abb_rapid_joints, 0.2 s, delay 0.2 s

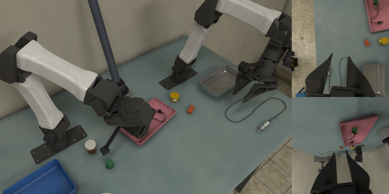R joints 34 -10 122 44 51 -56, 263 -69 111, -9 70 -70, -99 -15 -2, 31. L joints -9 16 80 85 67 67, 390 248 178, 4 -38 -92, -97 21 -13, 45. Camera 640 -346 753, -55 42 -72, 61 79 0
T_ROB_R: MoveAbsJ [33.6,-9.8,121.6,44.0,50.5,-56.5], vmax, fine, tool0;
T_ROB_R: g_MoveTo 30.8;
T_ROB_L: MoveAbsJ [-9.0,15.5,80.5,85.4,67.4,67.0], vmax, fine, tool0;
T_ROB_L: g_MoveTo 45.3;

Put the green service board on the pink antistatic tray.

T_ROB_R: MoveAbsJ [33.4,-9.6,121.0,47.3,49.9,-58.1], vmax, fine, tool0;
